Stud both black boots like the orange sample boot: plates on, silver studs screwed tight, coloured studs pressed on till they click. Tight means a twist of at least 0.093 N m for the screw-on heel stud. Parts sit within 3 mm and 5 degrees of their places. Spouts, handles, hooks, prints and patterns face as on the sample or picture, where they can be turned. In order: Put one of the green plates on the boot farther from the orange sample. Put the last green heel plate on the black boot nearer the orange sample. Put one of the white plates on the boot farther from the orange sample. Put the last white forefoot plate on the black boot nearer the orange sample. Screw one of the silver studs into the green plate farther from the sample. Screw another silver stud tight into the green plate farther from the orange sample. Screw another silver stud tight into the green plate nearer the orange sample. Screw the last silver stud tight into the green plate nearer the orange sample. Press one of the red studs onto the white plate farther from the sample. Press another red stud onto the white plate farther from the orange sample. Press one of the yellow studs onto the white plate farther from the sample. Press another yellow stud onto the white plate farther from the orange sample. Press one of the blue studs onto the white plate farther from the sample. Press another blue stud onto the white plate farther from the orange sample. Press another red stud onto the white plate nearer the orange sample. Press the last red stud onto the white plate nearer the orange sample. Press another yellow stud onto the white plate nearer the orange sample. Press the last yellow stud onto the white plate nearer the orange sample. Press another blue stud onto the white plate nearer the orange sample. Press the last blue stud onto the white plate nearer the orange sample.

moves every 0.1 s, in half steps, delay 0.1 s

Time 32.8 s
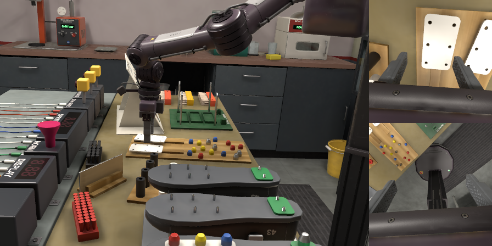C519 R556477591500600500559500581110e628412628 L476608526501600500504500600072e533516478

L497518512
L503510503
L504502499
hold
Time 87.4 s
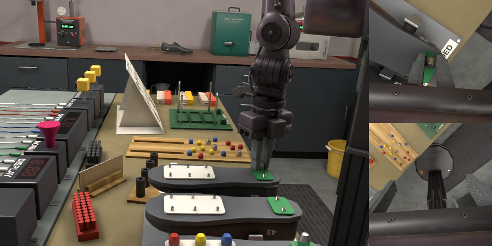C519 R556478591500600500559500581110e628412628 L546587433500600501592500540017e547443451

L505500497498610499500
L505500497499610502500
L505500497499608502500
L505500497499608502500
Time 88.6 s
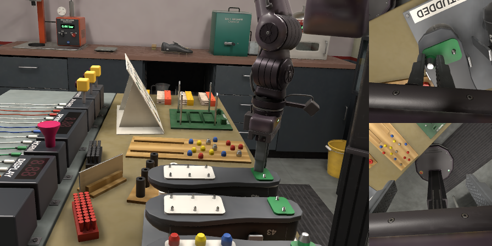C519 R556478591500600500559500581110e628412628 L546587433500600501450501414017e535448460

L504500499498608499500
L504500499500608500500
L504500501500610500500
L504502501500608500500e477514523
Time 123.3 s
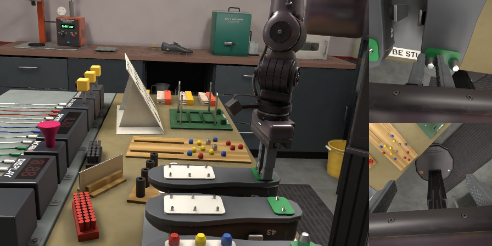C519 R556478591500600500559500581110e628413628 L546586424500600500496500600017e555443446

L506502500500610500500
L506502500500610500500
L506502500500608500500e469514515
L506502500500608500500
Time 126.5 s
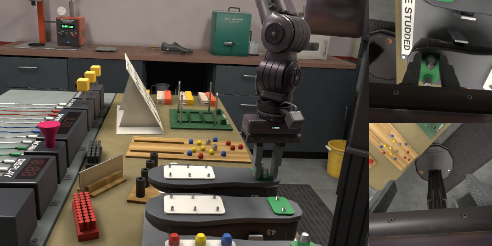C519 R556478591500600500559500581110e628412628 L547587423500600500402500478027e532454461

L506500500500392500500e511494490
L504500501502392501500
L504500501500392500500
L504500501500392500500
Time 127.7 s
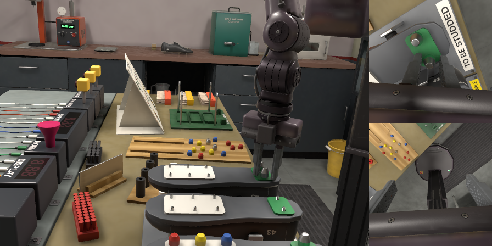C519 R557478591500600500559500581110e628412628 L547586423500600500592500460027e542447453

L504500501500392500500
L504500499500392500500e511500490
L504502499500392500500
L506502502500392500500
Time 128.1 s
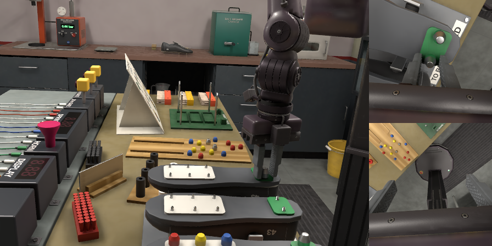C519 R557478591500600500559500581110e628412628 L547586423500600500591500541027e546445451

L504500501500392500500
L504500499500392500500
L504502501500392500500
L504502501500394500500
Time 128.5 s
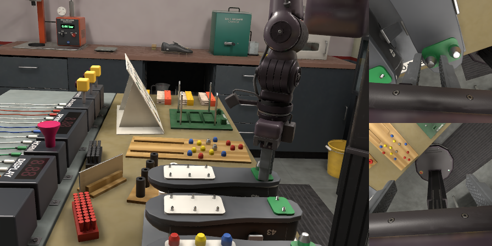C519 R557478591500600500559500581110e628412628 L547586423500600500531500595027e551444448

L504500499500394500500
L504500501502392501500
L506502502502398501500
L506502500500438500500
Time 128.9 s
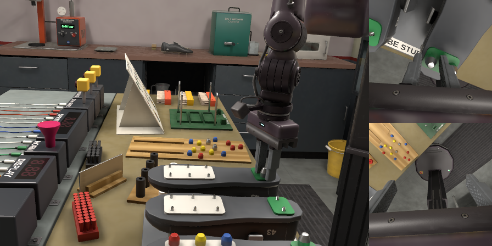C519 R556478591500600500559500581110e628412628 L546586424500600500451499587027e556443445

hold
L504500501500498500500
L502500501500500500473
hold
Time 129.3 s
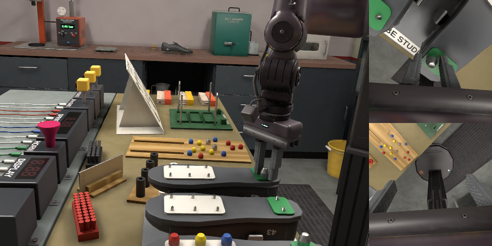C519 R557478591500600500559500581110e628412628 L547586424500600500436500577027e558443444

L504502499
hold
hold
hold
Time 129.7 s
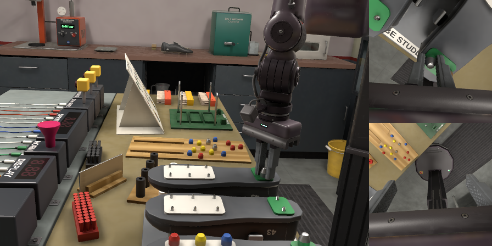C519 R556478591500600500559500581110e628412628 L546586424500600500436499577017e558443444

hold
hold
L506502500500546500500
L506502500498594499500
L506502500498610499500
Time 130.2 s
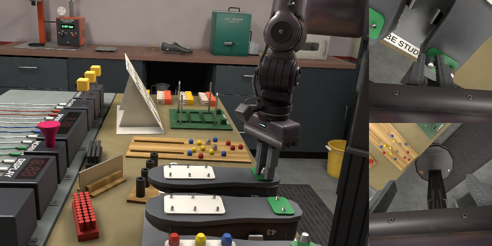C519 R557478591500600500559500581110e628412628 L546586424500600501456499590016e557443445

L506502500500610500500
L506502500500608500500
L506502500500608500500
L506502500500608500500
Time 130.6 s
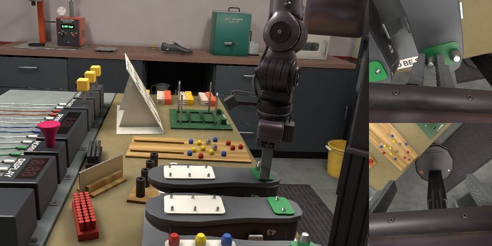C519 R556478591500600500559500581110e628412628 L546587424500600500538500593016e552444448

L506502500500610500500
L506502500500608500500
L506502500500608500500
L506502500500610500500
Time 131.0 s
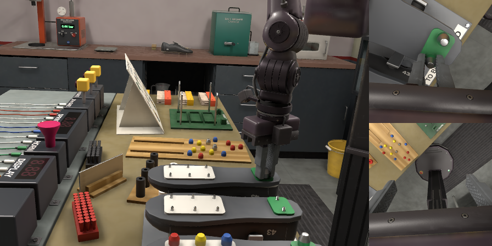C519 R556478591500600500559500581110e628412628 L546587424500600500594500534016e547445450

L506502500499610502500
L506502500499608502500
L506502500500608500500e476514514
L506502500498608499500
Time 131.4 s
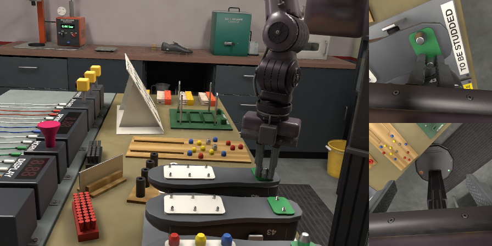C519 R556478591500600500559500581110e628412628 L546587424500600501588500453016e543447453

L506502500500608500500
L508502500500608500500
L508502500500608500500
L508502500500608500500
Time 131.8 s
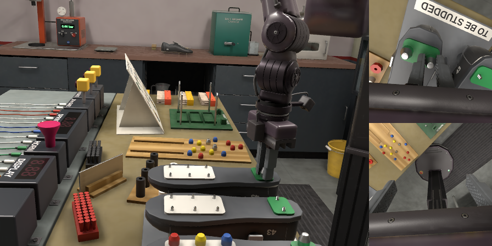C519 R556478591500600500559500581110e628412628 L546587424500600500525500403016e539449456

L508502500500610500500
L508502500500610500500
L506502500500608500500
L506502500500608500500
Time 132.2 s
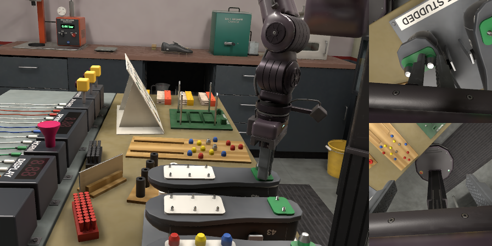C519 R556478591500600500559500581110e628412628 L546587424500600500444500417016e535451458

L507502498500608500500
L507502498500608500500
L507502498498608501500e481518518
L507502498498608501500
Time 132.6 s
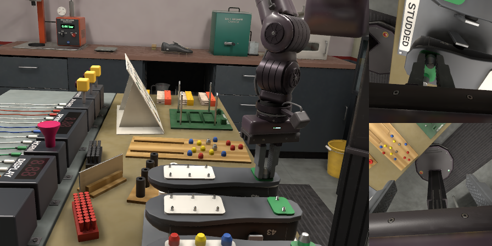C519 R556478591500600500559500581110e628412628 L546587424500600501401500486016e532453461

L506500500500600500511
L506500500500562500500
hold
L506500500498504499500
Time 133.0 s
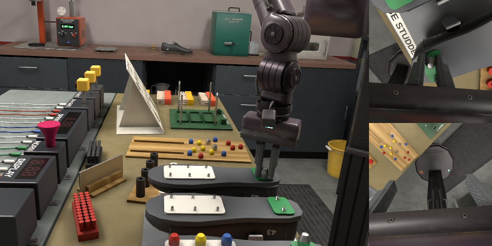C519 R556478591500600500559500581110e628413628 L546587424500600501410499543017e529456463

hold
hold
L502502501502490501500
L502502501502452501500
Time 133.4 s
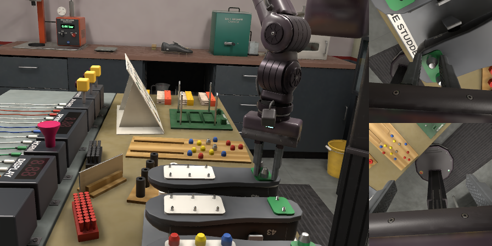C519 R557477591500600500559500581110e628413628 L547587423500600500410500543027e529456464

L504500501500412500500
L506500502500396500500
L506500502500392500500
L506500500500392500500
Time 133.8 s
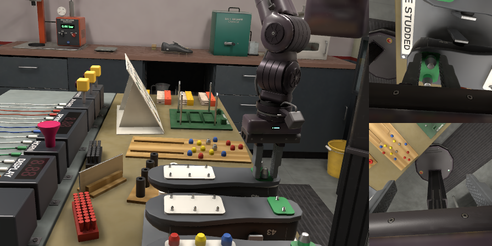C519 R556478591500600500559500581110e628413628 L547587423500600500402500478027e532454461

L504500501500392500500
L504502501500392500500
L504500501500392500500
L504500499500392500500e511494490
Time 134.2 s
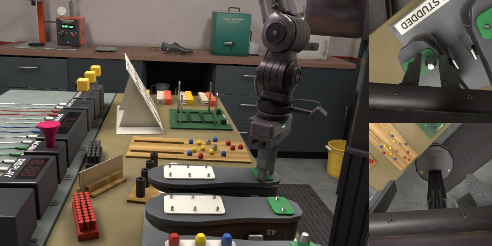C519 R557478591500600500559500581110e628413628 L547587424500600500451500413027e535451459

L504500499500394500500
L504500501500392500500
L503502503499392502500
L504502499500392500500
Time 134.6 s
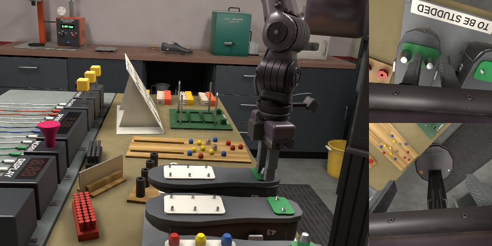C519 R556478591500600500559500581110e628413628 L546586424500600500532500405027e538449456

L504500499500392500500
L504500499500392500500
L504500501500392500500
L504502501500392500500
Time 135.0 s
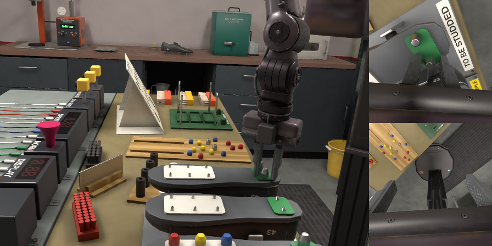C519 R557478591500600500559500581110e628413628 L547586423500600500592500460027e542447453

L504502501500392500500
L504500501500394500500
L504500499500392500500
L506502500500392500500e511504488
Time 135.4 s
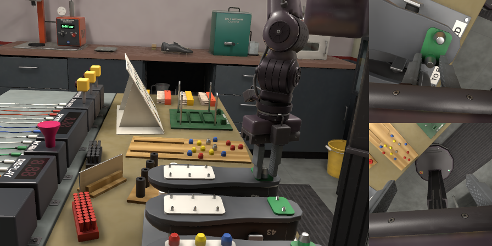C519 R557478591500600500559500581110e628413628 L546586424500600500591500541027e547445451

L504502501500392500500
L506502502500392500500
L504500501502392501500
L504500499502392501500
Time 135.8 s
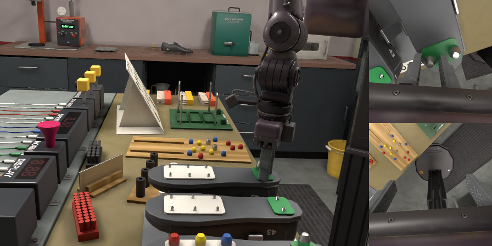C519 R556478591500600500559500581110e628412628 L547587424500600500531500595027e551444448

L504500499500394500500
L504502499500392500500
L504502501500400500500
L504500501500440500500
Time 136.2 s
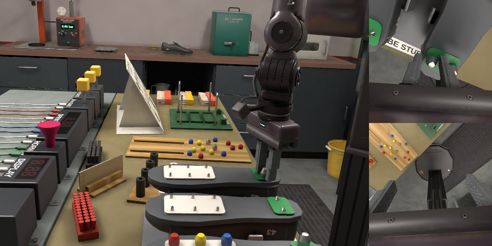C519 R557478591500600500559500581110e628412628 L547587423500600500451500587027e556443445

L504500501500480500500
hold
L504502501500500500473
hold
hold
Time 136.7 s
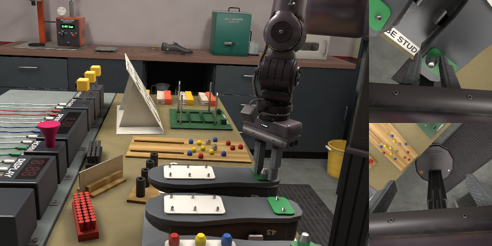C519 R556478591500600500559500581110e628412628 L547586424500600500436500577027e558443444

hold
hold
hold
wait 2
L505500497500548500500
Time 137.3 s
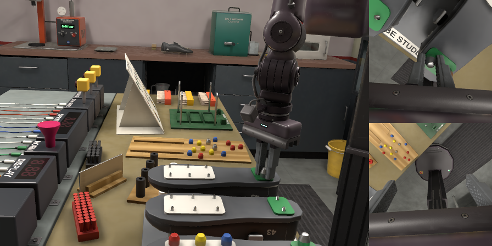C519 R556478591500600500559500581110e628412628 L546587424500600500436500577017e558443444

L505502497500594500500
L504502499500606500500
L504500499500608500500
L504502499499610502500
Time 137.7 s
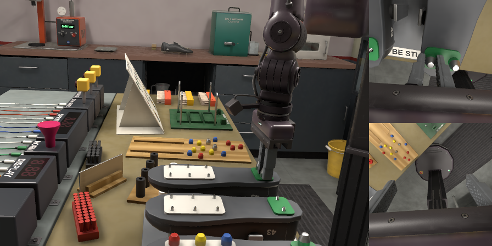C519 R556478591500600500559500581110e628412628 L546587424500600500497500600017e554444446

L504502499499610502500
L504500499500608500500
L506500500498608499500
L506500500498610501500
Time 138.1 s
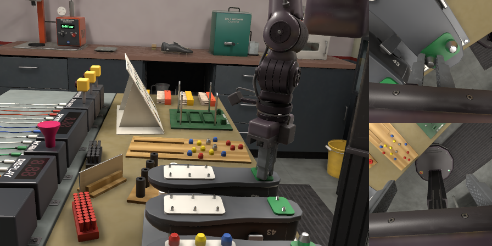C519 R556478591500600500559500581110e628412628 L546587424500600501572500569017e549445449

L506502502499608502500
L506502502500608500500
L506500502500608500500
L506502502500608500500
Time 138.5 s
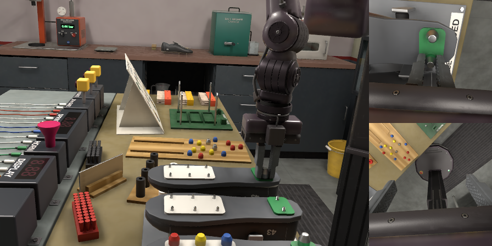C519 R556478591500600500559500581110e628412628 L546587423500600500600500493017e545446452

L508502502500608500500
L508500500499608502500e476516514
L508500500499608502500
L508502500500608500500
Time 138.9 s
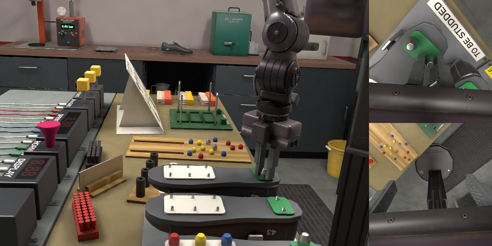C519 R556478591500600500559500581110e628412628 L546587424499600500562501421017e540448455

L508502500500610500500
L508502500498610499500
L508500500498608499500
L508502500498608499500
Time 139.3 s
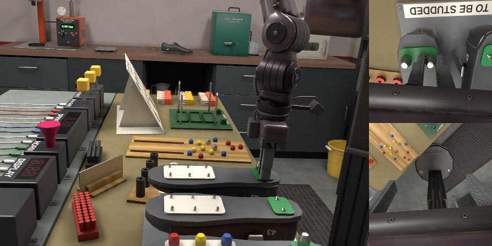C519 R557478591500600500559500581110e628412628 L546587424499600500483500402017e537450457

L509502498498608499500
L509502498498608499500
L509500498498608499500
L507500498498608499500
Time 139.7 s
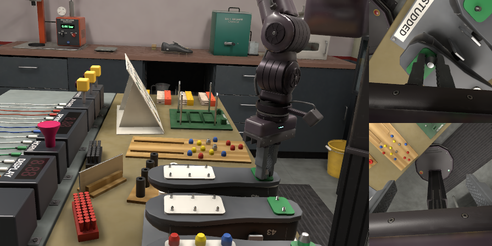C519 R556478591500600500559500581110e628412628 L546587424500600500415500447017e534452460

L507502498498608499500
L507500498498610499500
L507500498498600499510
L507500498500562500500e489512512
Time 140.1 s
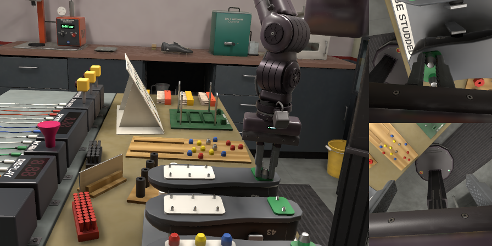C519 R557478591500600500559500581110e628412628 L546587424500600500403500526017e531455462

hold
hold
L504502501499492502500
L504502501500454500500
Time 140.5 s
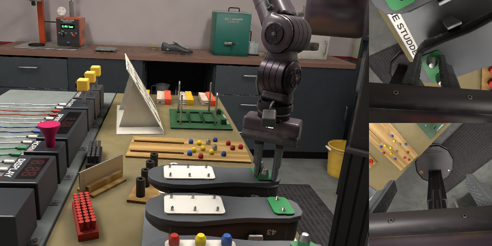C519 R557477591500600500559500581110e628413628 L547587423500600500409500542027e529457463

L504500501500412500500
L502500501500394500500
L504500501500392500500
L504500501500392500500
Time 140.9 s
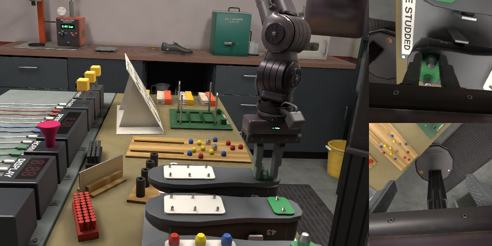C519 R556478591500600500559500581110e628413628 L547587423500600500402500478027e532454461

L506500502500392500500
L506500502500392500500
L504500501500392500500
L504500499500392500500e511496488
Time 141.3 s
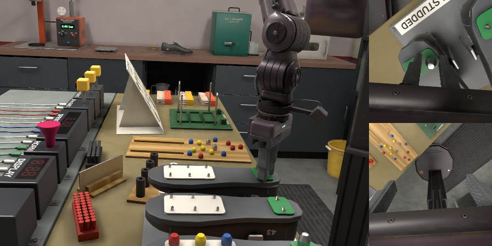C519 R557478591500600500559500581110e628413628 L547586424500600500451500413027e535451459

L504502499500394500500
L504502499500392500500
L501500502499392502500
L504500501500392500500
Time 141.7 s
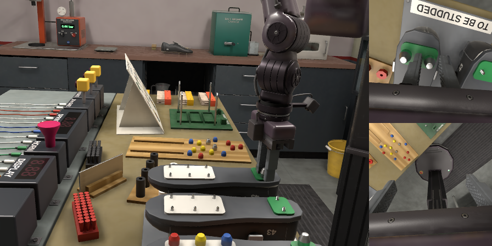C519 R556478591500600500559500581110e628412628 L547587423500600500532500405027e538449456

L504500499500392500500
L504500499500394500500
L504500501500394500500
L504502501500392500500
